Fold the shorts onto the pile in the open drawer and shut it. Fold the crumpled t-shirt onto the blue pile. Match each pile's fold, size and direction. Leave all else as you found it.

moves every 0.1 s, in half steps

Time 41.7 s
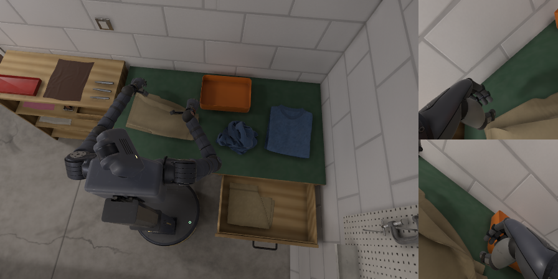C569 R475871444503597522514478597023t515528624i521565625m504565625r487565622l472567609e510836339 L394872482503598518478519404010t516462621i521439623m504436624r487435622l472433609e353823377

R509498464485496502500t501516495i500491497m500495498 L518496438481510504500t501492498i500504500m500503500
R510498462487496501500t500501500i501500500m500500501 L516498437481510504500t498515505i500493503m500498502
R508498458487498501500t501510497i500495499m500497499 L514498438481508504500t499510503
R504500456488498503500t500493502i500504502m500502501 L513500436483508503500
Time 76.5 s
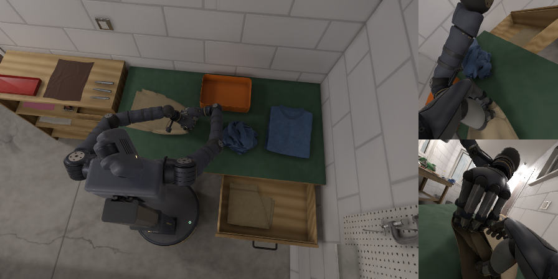C569 R466875423442580485418443508063t515507624i521584625m504586625r487587622l472590609e511823360 L472866403499600499401500514000t514468623i521454624m504454624r487453622l472451609e372808389

R501492513500502500500i500495500m500495500r500495500l500494500
R501494513502502499500t499505500i500495500m500495500r500495500l500495500
R502496515503502498500t499504500i500495500m500495500r500495500l500494500
R504496514t500505500i500495500m500495500r500495500l500494500
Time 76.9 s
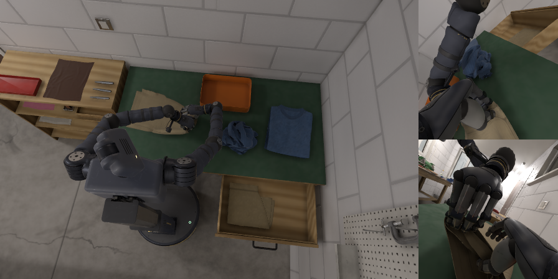C569 R467873427442581487418443509051t515513624i521578625m504580625r487581622l473581609e509821362 L472866403499600499401500514000t514468623i521454624m504454624r487453622l472451609e372808389

R504496514501500497500t500504500i500495500m500495500r500495500l500494500
R504498514501500497500t500504500i500496500m500495500r500495500l500494500
R504498514502502496500t500504500i500496500m500496500r500495500l500494500
R506498513t500504500i500496500m500496500r500495500l500495500
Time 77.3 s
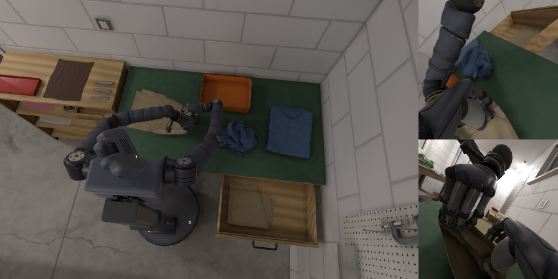C569 R468873430444582488417445509041t515517624i521573625m504574625r487575622l472573609e508819366 L472866403499600499401500514000t514468623i521454624m504454624r487453622l472451609e372808389

R506498513502502496500t500504500i500496500m500496500r500495500l500495500
R506500513502502496500t500504500i500496500m500496500r500495500l500495500
R506500510501502495500t500504500i500496500m500496500r500495500l500495500
R505498509501500495500t499504500i500496500m500496500r500495500l500495500
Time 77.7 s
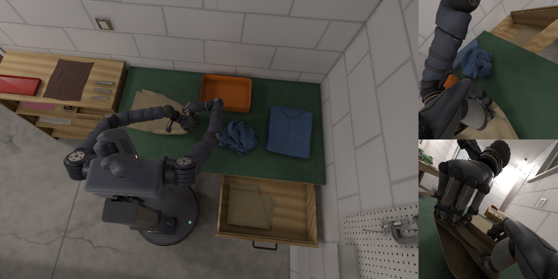C569 R469873433446584489416447510032t516521624i521568625m504570625r487569622l472567609e507817368 L472866403499600499401500514000t514468623i521454624m504454624r487453622l472451609e372808389

R507498508502500496500t499504500i500496500m500496500r500495500l500495500
R506500506502502496500t499504500i500496500m500496500r500495500l500495500
R505500504502502496500t500505500i500496500m500496500r500495500l500495500
R504500502t500505500i500496500m500496500r500495500l500495500
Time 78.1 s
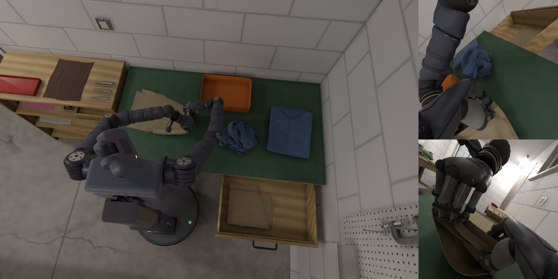C569 R470873434449585491414449509023t515526624i521563625m504565625r487563622l472561609e508816368 L472866403499600499401500514000t514468623i521454624m504454624r487453622l472451609e372808389

Rt500505500i500496500m500496500r500495500l500495500
Rt500505500i500496500m500496500r500495500l500495500
Rt500505500i500496500m500496500r500495500l500495500
Rt500505500i500495500m500496500r500495500l500495500
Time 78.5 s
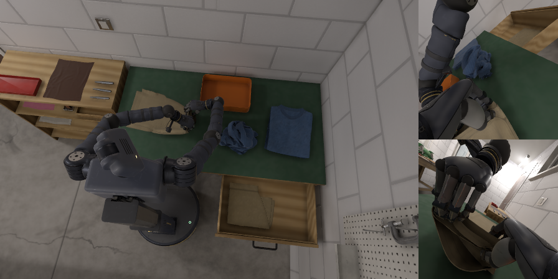C569 R471873434449585492414449509012t516531625i521558625m504560625r487557622l472555609e508816369 L472866403499600499401500514000t514468623i521454624m504454624r487453622l472451609e372808389

Rt499505500i500495500m500495500r500495500l500495500
Rt499505500i500495500m500495500r500495500l500495500
Rt499506500i500495500m500495500r500494500
Rt500506499i500494499m500495500r500495500
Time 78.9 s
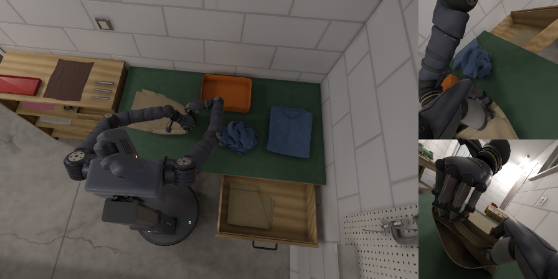C569 R471873434449585492414449509003t515535625i521554626m504554625r487551622l472549609e507816369 L472866403499600499401500514000t514468623i521454624m504454624r487453622l472451609e372808389

Rt500508499i500493498m500495500
Rt500504499m500495500
Rt500505498i500497499m500499499
Rt502523492i498488496m501495497
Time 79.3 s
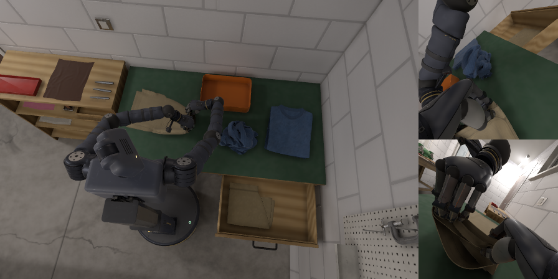C569 R471873434449585492414449509002t515535625i522552626m504551626r487548622l472548609e508816368 L472866403499600499401500514000t514468623i521454624m504454624r487453622l472451609e372808389

Rt504539481i497480491m501491494
Rt507548472i497473486m501487493
hold
hold
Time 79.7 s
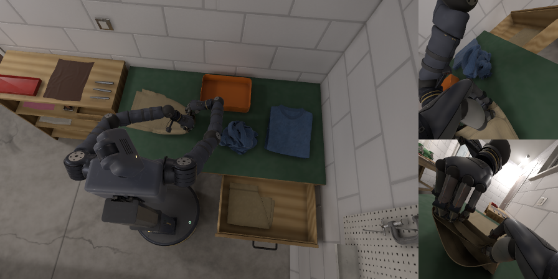C569 R471873434449585492414449509000t516539625i521552626m507551625r487547622l472548609e508816368 L472866403499600499401500514000t514468623i521454624m504454624r487453622l472451609e372808389

hold
R498490501501500497500 L497492499
R496478500500500493500 L495482499
R493464500503502489500 L489472497
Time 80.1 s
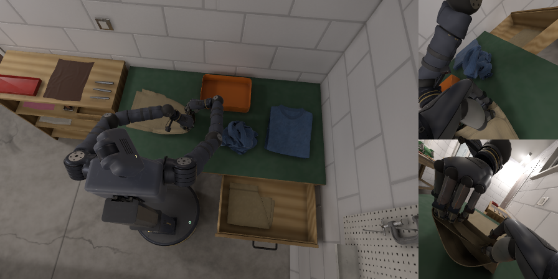C569 R470871435451587492413452509000t516539625i522552626m508551625r487547622l472548609e510817367 L471864403499600499401500514000t514468623i521454624m504454624r487453622l472451609e372807390

R492452498503502486500e542500473 L486466497
R487442498502502485500e543490479 L484458496499498498500
R483434499504502484500 L480452498
R480434498503502482500 L477448497
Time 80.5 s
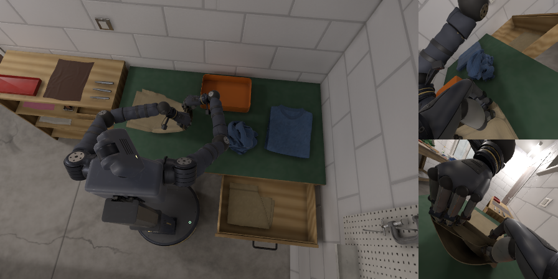C569 R468859434462592495408462509000t516539625i522552626m508551625r487547622l472548609e519815361 L467855402500600499401500513000t514468623i521454624m504454624r487453622l472451609e366804392

R479434496503502482500 L476448496500498500500
R477434497504502484500 L476448496e471470513
R477434497503502486500 L474446495
R476436498501502490500 L469446495501500502500
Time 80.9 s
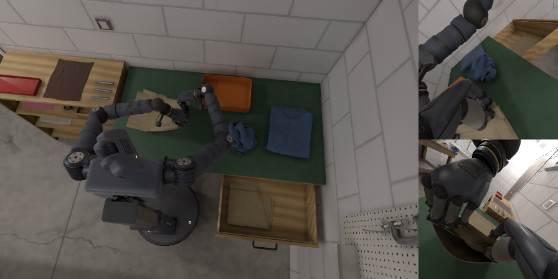C569 R463843434475597498404475510000t516539625i522552626m508551625r487547622l472548609e523811362 L461842402500600500401500512000t514468623i521454624m504454624r487453622l472451609e360798395

R473440498501500495500 L469446495501498502500
R471440499502498496500 L469446495499498503500
R468440498502500496500 L468446494
R466442497501500497500 L465446493
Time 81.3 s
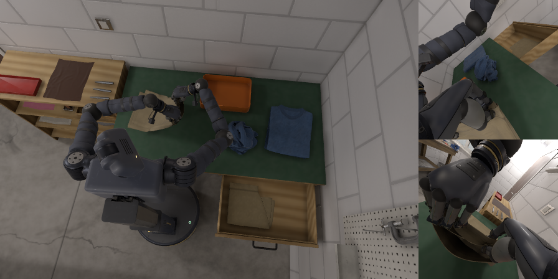C569 R456830433478598499403478510000t516539625i522552626m508551625r487547622l472548609e523807365 L454830401499600501401499511000t514468623i521454624m504454624r487453622l472451609e353792396

R465444496500500496500 L463448492499498503500
R464442494501500495500 L464448494
R462444495 L463448492499500503500
R460444496501498497500 L463448492499500503500
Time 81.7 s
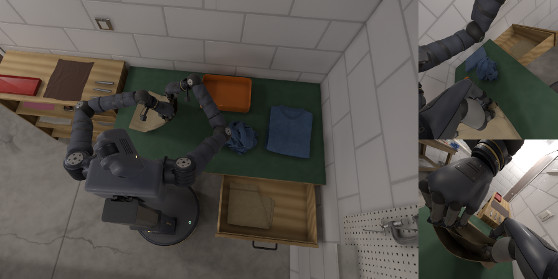C569 R448818432481598500402481510000t516539625i522552626m508551625r487547622l472548609e521803370 L446819400498600501401498511000t514468623i521454624m504454624r487453622l472451609e347786397

R460444496501498495500e484470528 L463446492499498503500
R462444495e486468527 L461446493
R461444493502500496500 L461448493499498503500
R459444494502500496500 L463448492
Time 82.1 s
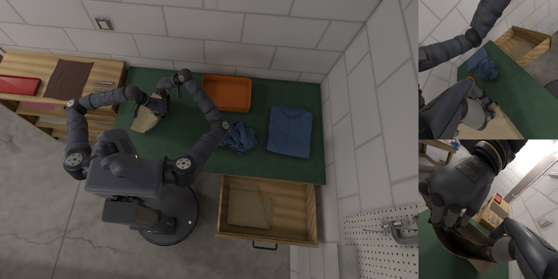C569 R441808431484599501402484509000t516539625i522552626m508551625r487547622l472548609e517796376 L438808399497600501400496509000t514468623i521454624m504454624r487453622l472451609e340780396

R459444494501500497500 L462446490499500503500
R462446495500500496500 L462448490e474466495
R464446494500498496500 L463448492499498503500e471464494
R463444492501498497500 L463448492
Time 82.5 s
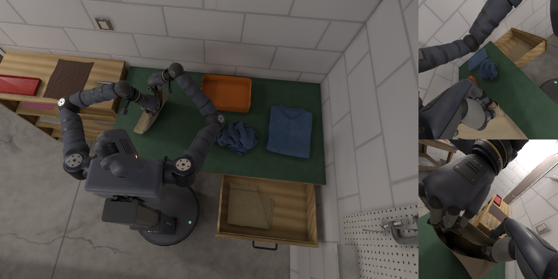C569 R432796429487599501401487509000t516539625i522553626m508551625r487547622l472548609e511790382 L430797397495600501401495509000t514468623i521454624m504454624r487453622l472451609e334773395

R463444492 L463448489
R461444493501500497500 L463448489499500503500
R461446493 L462448490
R463446492499498498500 L462448490499498503500
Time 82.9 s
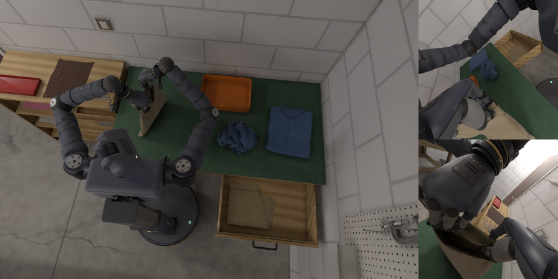C569 R424784427489599501401489508000t516539625i522553626m508551625r487548622l472548609e505782387 L421785395494600501401494508000t514468623i521454624m504454624r487453622l472451609e328767393

R463446492498498497500 L462450488
R464450491 L465454488499498503500
R468458494501498497500 L470462490
R479468496 L480472494499500503500
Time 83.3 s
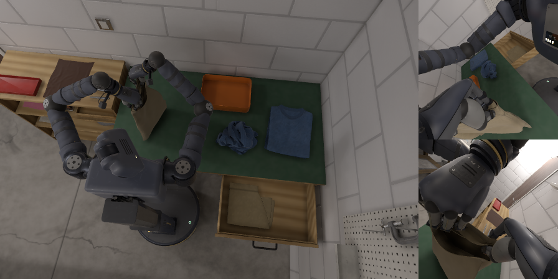C569 R416774425491600501401491507000t516539625i522553626m508551625r487548622l472548609e497774390 L413775393493600501401493507000t514468623i521455624m504454624r487453622l472451609e324762391

R487480498 L488480496
R495490499 L495490496
L499498498
hold
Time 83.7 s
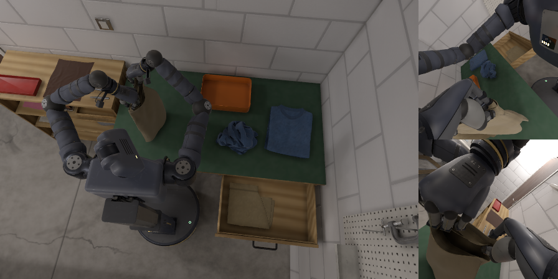C569 R414771424492600501401492507000t516539625i522553626m508551625r487548622l472548609e495772391 L411772392492600500401492508000t514468623i521454624m504454624r487453622l472451609e323761390

hold
R501498502
R502492503e503486501 L502494499e497488499
R502478503e504472500 L502480499e497474499
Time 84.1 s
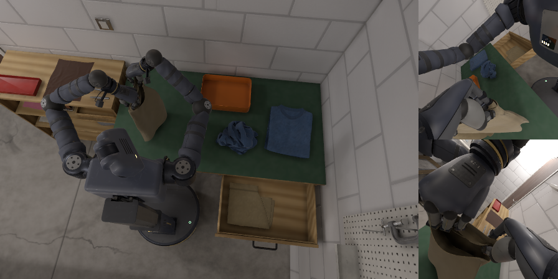C569 R414770425492600501401492507000t516539625i522553626m508551625r487548622l472548609e495771391 L411771393492600500401492507000t514468623i521454624m504454624r487453622l472451609e323760390

R503462501e500462500 L502464499e500464500
R502452499e498456501 L501454497e504456502
R503446501e497450502 L501448497e504454502
R501450502e498452501 L502452499e503454501
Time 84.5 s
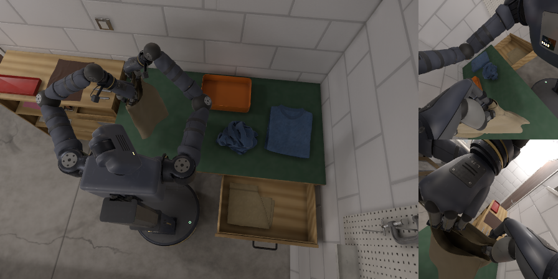C569 R414759424492600501401491507000t516539625i522553626m508551625r487548622l472548609e495761391 L411760392492600501401492507000t514468623i521454624m504454624r487453622l472451609e323751390

R501464502e500464500 L502466499e500464500
R502466503e500466500 L502468499e500466500
R502468503e500468500 L502470499e500468500
R501472502e500472500 L502474499e498474501
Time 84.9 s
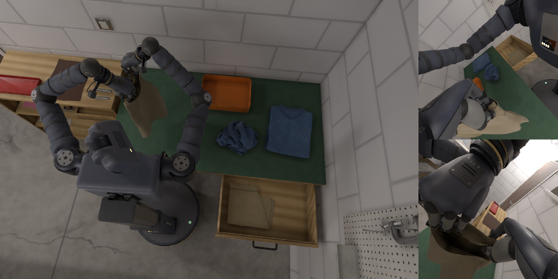C569 R414752425491600501401491507000t516539625i522553626m508551625r487548622l472548609e495753391 L411754393492600500401492507000t514468623i521454624m504454624r487453622l472451609e323742390

R503468501e500466500 L502468499e501466502
R503466501e502464499 L502468499e497462499
R503478501e503474498 L502480499e496472498
Le497492499
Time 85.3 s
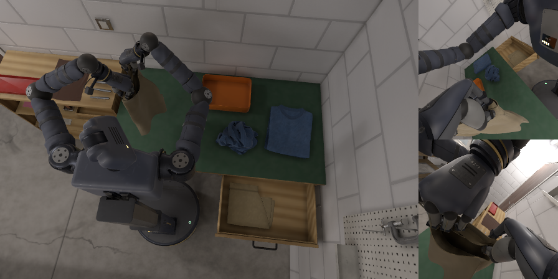C569 R414746424491600501401491507000t516539625i522553626m508551625r487548622l472548609e495746391 L411747392492600500401492507000t514468623i521454624m504454624r487453622l472451609e323735390

hold
hold
hold
hold
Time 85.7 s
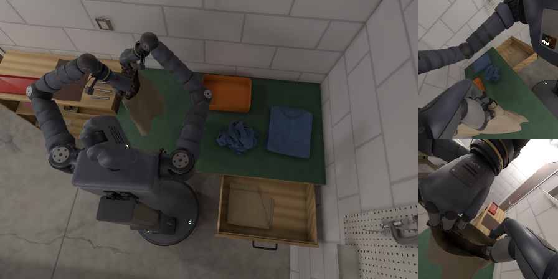C569 R414746425492600501401491507000t516539625i522553626m508551625r487548622l472548609e496747391 L411748393492600500401492507000t514468623i521454624m504454624r487453622l472451609e323735390

hold
hold
R501498502
hold
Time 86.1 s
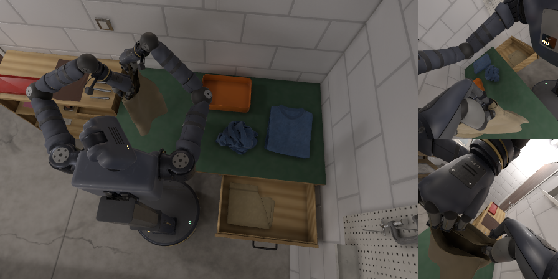C569 R414746425491600501401491507000t516539625i522553626m508551625r487548622l472548609e495746391 L411747393492600500401492507000t514468623i521454624m504454624r487453622l472451609e323735390

hold
hold
hold
hold
hold
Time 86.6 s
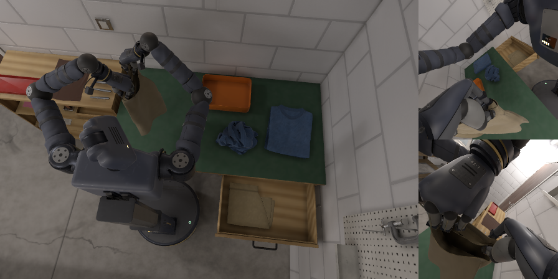C569 R414746425492600501401491507000t516539625i522553626m508551625r487548622l472548609e495746391 L411747393492600500401492507000t514468623i521454624m504454624r487453622l472451609e323735390

hold
hold
hold
hold
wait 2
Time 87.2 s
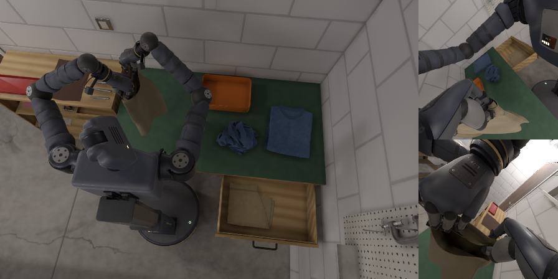C569 R414746425492600501401491507000t516539625i522553626m508551625r487548622l472548609e495746391 L411747393492600500401492507000t514468623i521454624m504454624r487453622l472451609e323735390

hold
hold
hold
hold
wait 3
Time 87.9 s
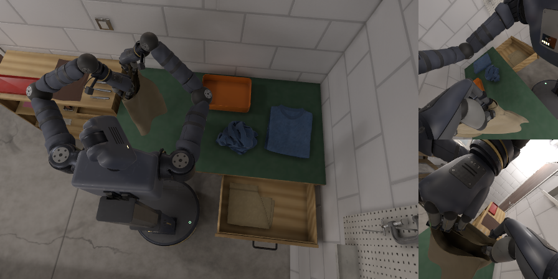C569 R414746425491600501401491507000t516539625i522553626m508551625r487548622l472548609e495746391 L411747393492600500401492508000t514468623i521454624m504454624r487453622l472451609e323735390

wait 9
B500500499
B499500493
B496500483
B493500471
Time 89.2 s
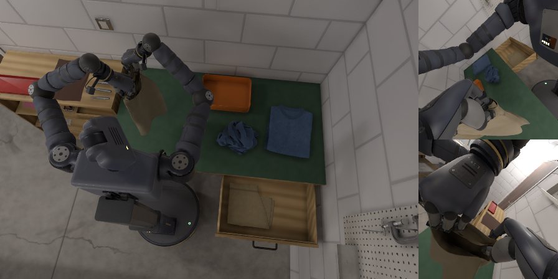C569 R417746424492600501401492510000t516539625i522553626m508551625r487548622l472548609e497746389 L414748392492600501401492511000t514468623i521454624m504454624r487453622l472451609e325735391

R508498498 B491500460
B489500451
L507500496 B487501443
B485501435
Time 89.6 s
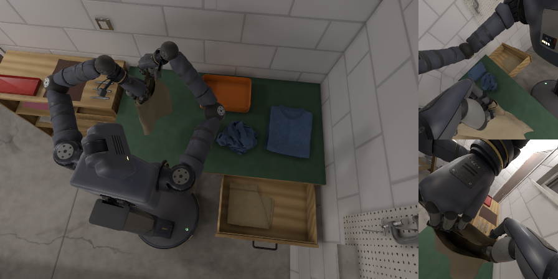C569 R438746417492600502404492526000t516539625i522553626m508551625r487548622l472548609e509746372 L429747386492600502404492526000t514468623i521454624m504454624r487453622l472451609e339735399

B484501430
B483501427
R503498498 B482501424
B482501422
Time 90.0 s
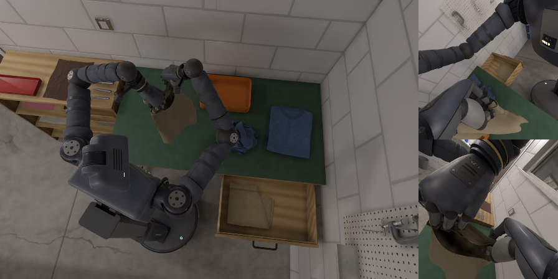C569 R463746402493600504412492547000t516539625i522553626m508551626r487548622l472548609e522746342 L448747374493600504412492547000t514468623i521454624m504454625r487453622l472451609e362735407

B483501422
R500500500500502500500 B483501425
B484501430
B485501436
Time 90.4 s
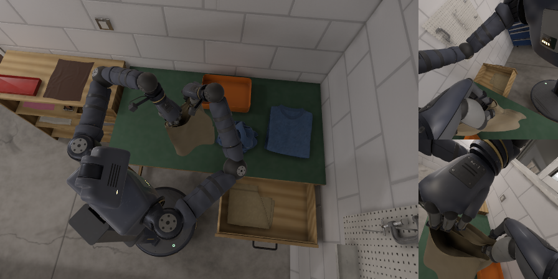C569 R485746382494600506426491566000t516539625i521553626m508551626r487548622l472548609e529747310 L463747358493600505425492566000t514466623i521453624m504453625r487453622l472451609e388735410

B487501444
B489501453
B491501462
R500500504 B493501472
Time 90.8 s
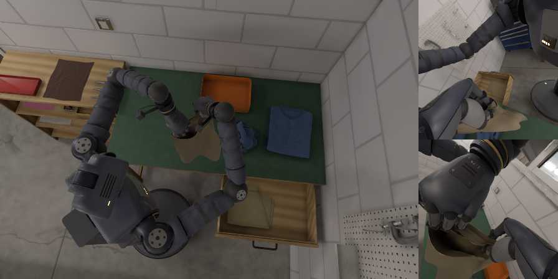C569 R495746367494600507435491576000t517540625i521553626m508551626r487548622l472548609e529747288 L470747347494600506435491576000t514466623i521453624m504453625r487453622l472451609e405735408

R500500504500498500500 L499502503 B496500484
R499500505 B499500494
B503500493
L499502503 B507500484
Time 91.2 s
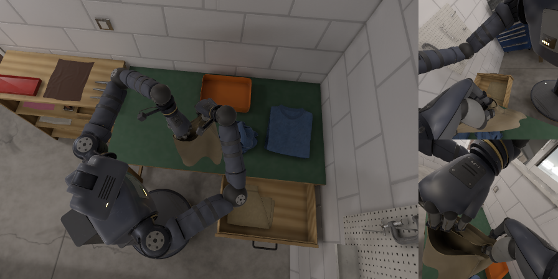C569 R497746366495600507437491577000t517540625i521553626m508551626r487548622l472548609e528747284 L472747345495600506437492578000t514466623i521453624m504453625r487453622l472451609e409735408

B511500472
R512502497 B515500461
B519499451
B523499442
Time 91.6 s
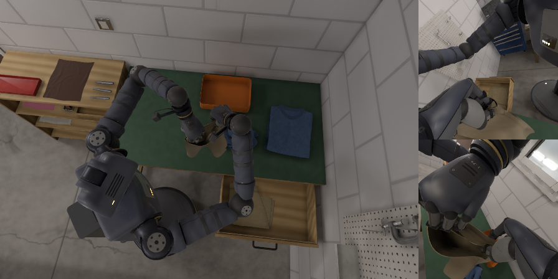C569 R514746358496600507448491585000t517540625i521553626m508551626r487548622l472548609e534747274 L487747341496600507448492585000t514466623i521453624m504453625r487453622l472451609e429735411

R505500497 L502500496 B526499436
L501500497 B528499431
L501500497 B529498425
B530498422
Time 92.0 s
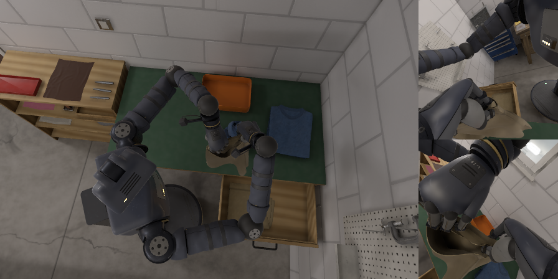C569 R540746340497600508467492594000t517540625i521553626m508551626r487548622l472548609e541747254 L510748329497600508467492594000t514466623i521453624m504453625r487453622l472451609e467735410

B531498422
R503498493 B531498423
B529498425
B528498429
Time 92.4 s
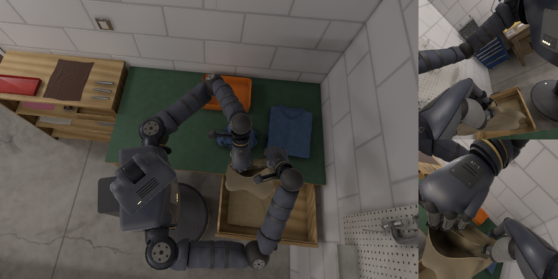C569 R563746314499600509490491599000t517539625i521553626m508551626r487548622l472548609e544747231 L531748311499600508490492599000t514466623i521453624m504453625r487453622l472451609e508735400

B526498435
B523498442
B519499451
B516499461
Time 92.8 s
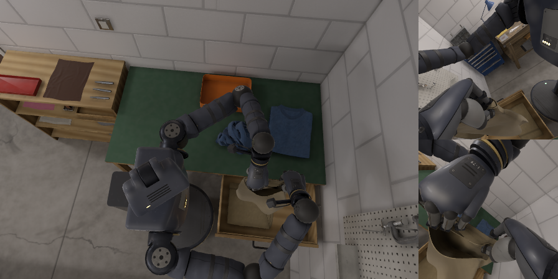C569 R576746292501600509507491599000t517539625i521553626m508551626r487548622l472548609e542747213 L544748295500600508507492599000t514466623i521453624m504453625r487453622l472451609e538735385

R496498505 B512499471
L494498506 B508499481
hold
R498498504
